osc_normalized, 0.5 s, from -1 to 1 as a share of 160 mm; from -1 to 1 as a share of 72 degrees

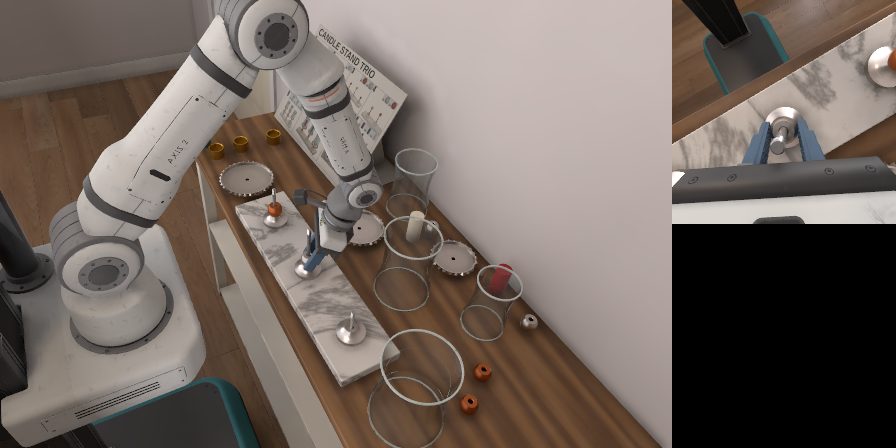R 428 41 65, -36 16 -92, 39 92 0, 32. Base. Camera 117 -595 865, 36 62 -70, 89 -45 6

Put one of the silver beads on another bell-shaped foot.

[0.001, 0.000, -0.002, 0.000, 0.000, 0.000, 0.01, 0.000, 0.000, 0.000]
